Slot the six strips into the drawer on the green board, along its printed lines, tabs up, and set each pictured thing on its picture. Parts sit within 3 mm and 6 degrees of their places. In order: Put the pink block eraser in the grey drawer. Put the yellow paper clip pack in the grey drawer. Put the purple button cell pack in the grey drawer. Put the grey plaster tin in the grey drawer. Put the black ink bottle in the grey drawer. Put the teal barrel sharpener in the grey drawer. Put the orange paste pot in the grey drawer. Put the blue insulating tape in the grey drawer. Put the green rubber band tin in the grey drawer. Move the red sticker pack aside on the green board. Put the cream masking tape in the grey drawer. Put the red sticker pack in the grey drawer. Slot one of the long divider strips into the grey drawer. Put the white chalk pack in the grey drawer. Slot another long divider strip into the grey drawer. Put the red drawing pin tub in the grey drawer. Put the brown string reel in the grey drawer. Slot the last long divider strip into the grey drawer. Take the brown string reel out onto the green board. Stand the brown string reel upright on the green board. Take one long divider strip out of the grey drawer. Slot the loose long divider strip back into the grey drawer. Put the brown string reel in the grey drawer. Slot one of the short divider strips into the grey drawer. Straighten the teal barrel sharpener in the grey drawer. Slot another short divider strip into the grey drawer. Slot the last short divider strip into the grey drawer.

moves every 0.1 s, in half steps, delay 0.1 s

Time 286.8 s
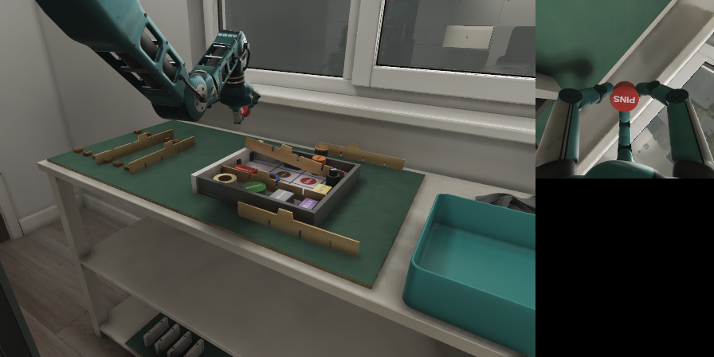C526 R487567505516561578527421556038t500472652i524514652m476514652e461538411

R588508452504570538500
R585510447502570540500
R578512442502570540500
R576512438502570540500
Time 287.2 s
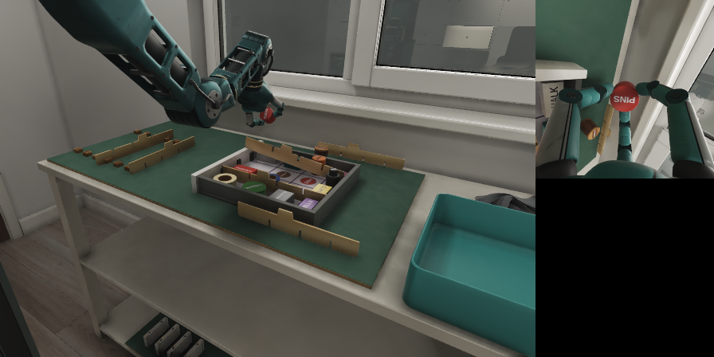C526 R505569495534567566570435530038t500472652i524514652m476514652e468539406

R567512433502570540500
R562508430500570542500
R554510427500568542500
R548510426500568542500
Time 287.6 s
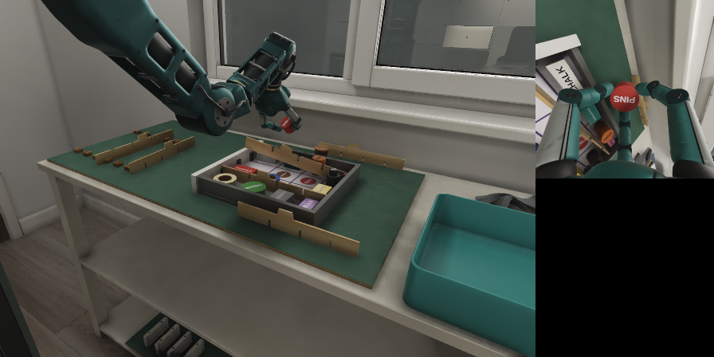C526 R517571482541576550589456494038t500472652i524514652m476514652e474541401

R539512425500568542500
R533512424501568544500
R525514423501566544500
R519514424499566547500
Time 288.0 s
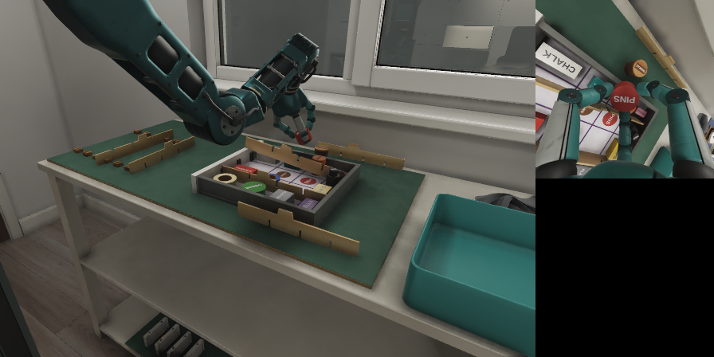C526 R525574466535589531585484451038t500472652i524514652m476514652e478543393

R511516426499566547500
R506518430499562545500
R502520447499546535500
R501518467499530522500t500505498i495498499
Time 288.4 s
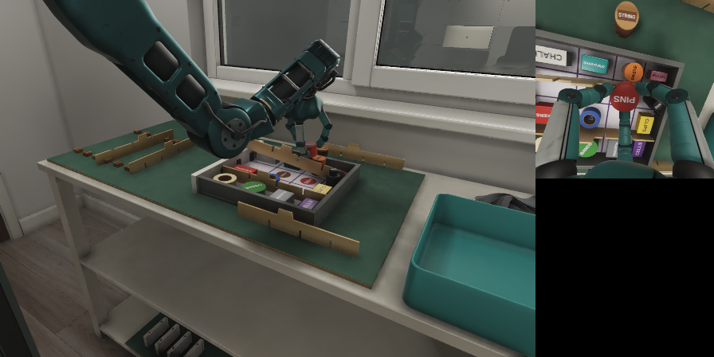C526 R527578450514597518554508416038t500472652i524514652m476514652e480546386

R498512484500514510500
hold
R500500500
R500500500500500500500
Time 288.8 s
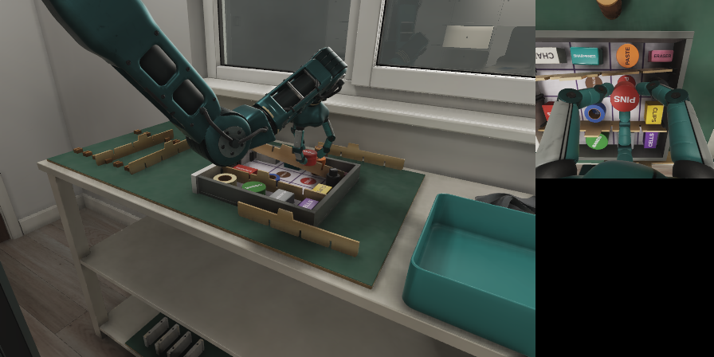C526 R526580448510598517549510413038t500473652i524514652m476514652e479547385

R500502500
R504510499498500500500
R506520499496500503500i494498498m506497498
R506534501
R504546499498502502500
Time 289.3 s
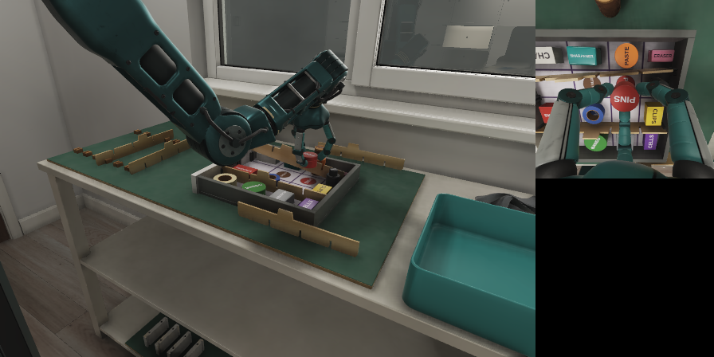C526 R527582448509598516548510413038t500473652i524514652m476514652e480546385

R502548500
R500538500
R500526500
R500516500
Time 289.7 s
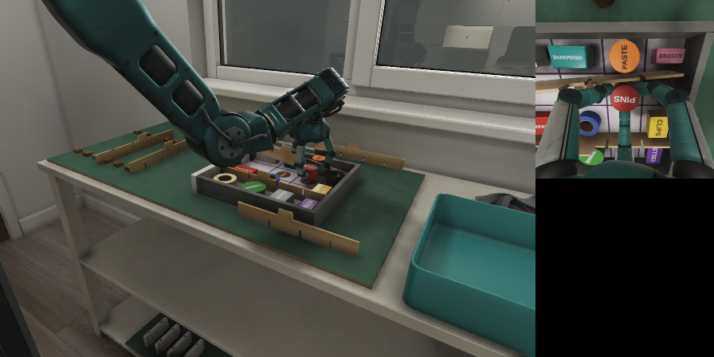C526 R527591448509598515547509412038t500473652i524514652m476514652e479547384

hold
hold
Rt500504499i496498499m504498499
Rt500501500i498499500m501499500
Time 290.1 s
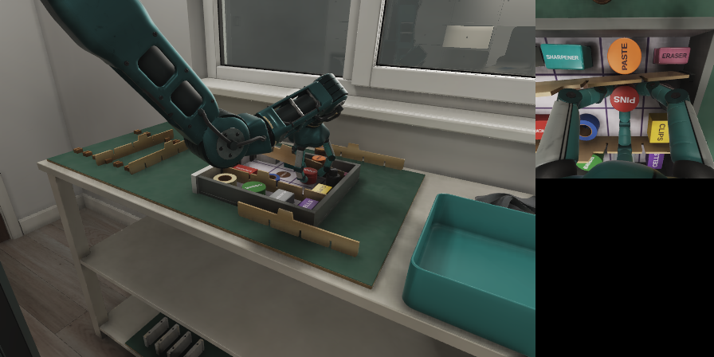C526 R527592448509598515548509413038t500473652i524514652m476514652e479547384

Rt500499500i501500500m499500500
Rt500499500i501501500
Rt500498500i502501500m498501500
Rt500498500i502501500m498501500
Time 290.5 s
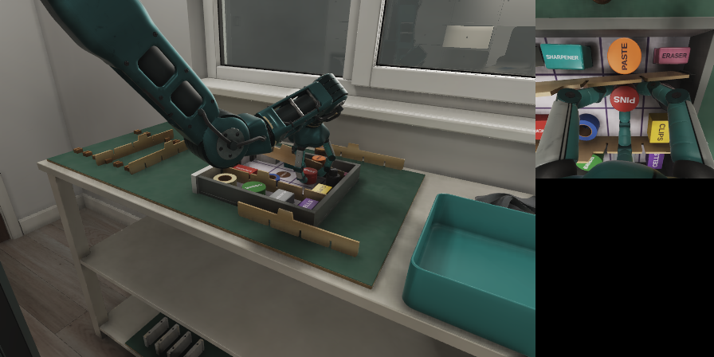C526 R527592448509598515548509413042t500471652i525515652m475515652e479547384

Rt500498500i502501500m498501500
Rt500498500i502501500
Rt500498500i502501500m499501500
hold
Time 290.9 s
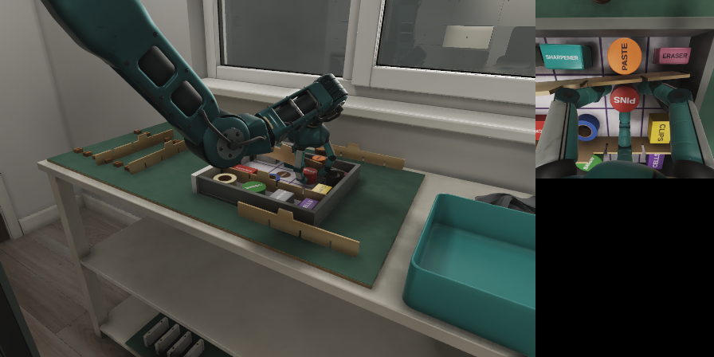C526 R527593448509598515548509413046t500468652i527516652m473516652e479547384

Rt500499500
R500496500
R500488500
R500474500
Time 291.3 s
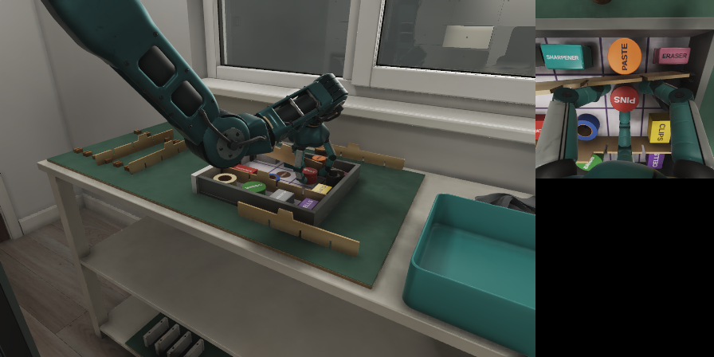C526 R527592448509598515547509413048t500468652i528516652m472516652e479547384

R500458500m499500500
R503444510502506500500
R510438525503518504500
R522454555507540507500
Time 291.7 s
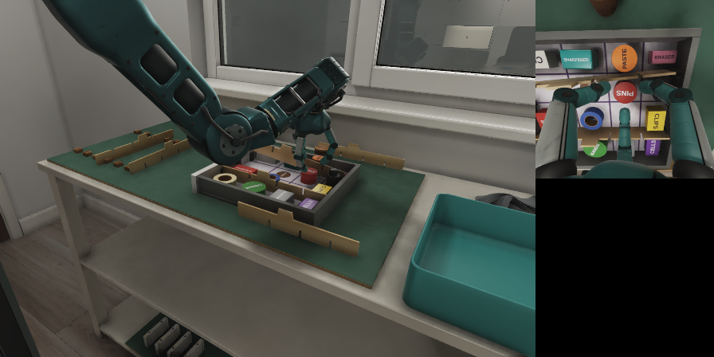C526 R528581450509598516543511410048t500468652i528516652m472516652e481545386

R535474582510558511500
R539486597512568512500
R539486601514570512500
R535488596514568510500
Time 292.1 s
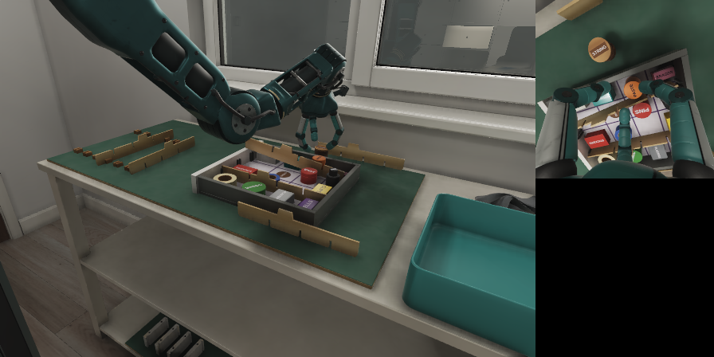C526 R536577471508598520493520402049t500467652i528516652m472516652e484538396

R529490589514562510500
R520494566509544507500
R510498541507526503500
R505500518504512501500
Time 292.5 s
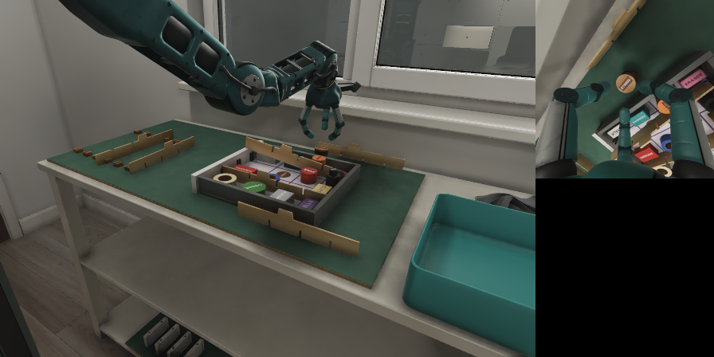C526 R540575482509597522467524409049t500467652i528516652m472516652e485529404

hold
hold
R500500498500500498500
hold
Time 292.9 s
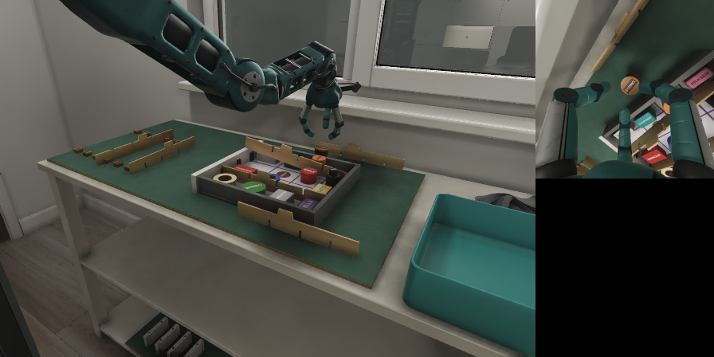C526 R540575483509597523465525410049t500467652i528516652m472516652e484529405

hold
R500508500t500497500i502501500m498501500
R500516500
R500530500498502502500i502501500
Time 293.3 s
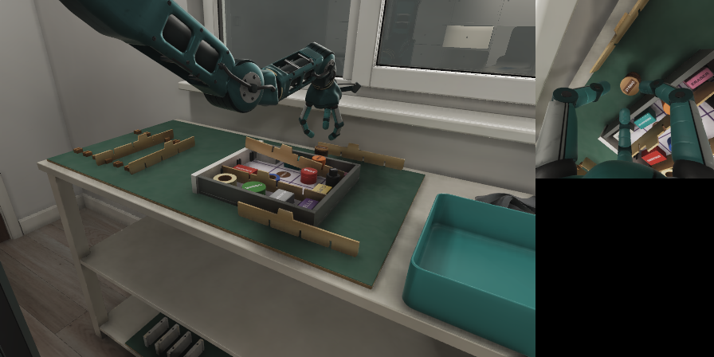C526 R540577483510597523465525410052t500465652i529517652m470517652e484530404

R500540500
R500546500
R500544500
R500538498
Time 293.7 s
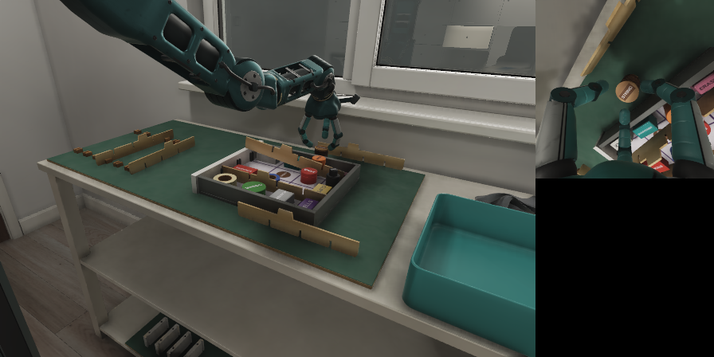C526 R540586483509597522464524410054t500465652i530518653m470517652e485529405

R500530498
R500522498
R500512500
R500506500
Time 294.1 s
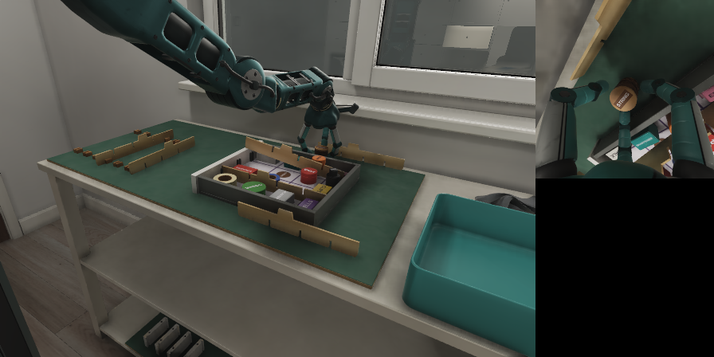C526 R540590483509597522464524410054t500465652i530518653m470517652e485528405

hold
R500500500
hold
Rt500502500i497499500m502499500
Rt500508500i493496500m507496500
Rt500512500i490494500m510494500
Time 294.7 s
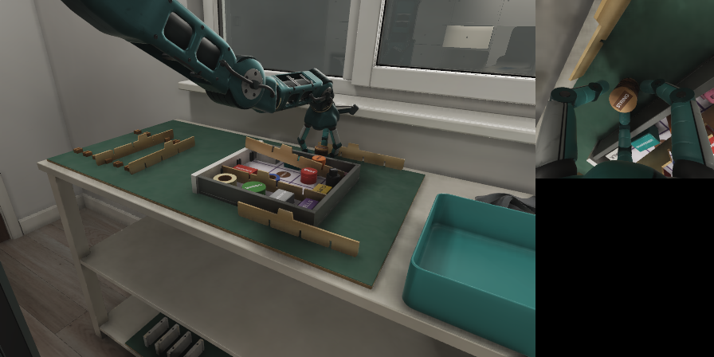C526 R540591483509597522464524410048t500467652i528516653m472516652e485528405

Rt500503500i498499500m502499500
Rt500503499i494497498m505497498
Rt500504498i493496497m506496497
Rt500506498i492495497m507496497
